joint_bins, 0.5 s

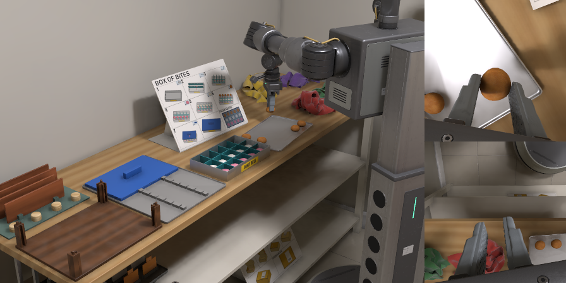R joints 139 42 -122 137 -66 26 142, 380 -280 316, 1 0 -100, -62 78 0, 20. L joints 91 3 -114 63 -69 12 43, 609 90 85, 1 0 -100, 94 -33 1, 34. Torso joints 763. Camera -1438 1388 991, 82 -41 -41, -45 -89 -1

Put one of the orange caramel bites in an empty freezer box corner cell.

127 128 128 129 128 126 129 46 133 196 133 219 129 97 145 71 130
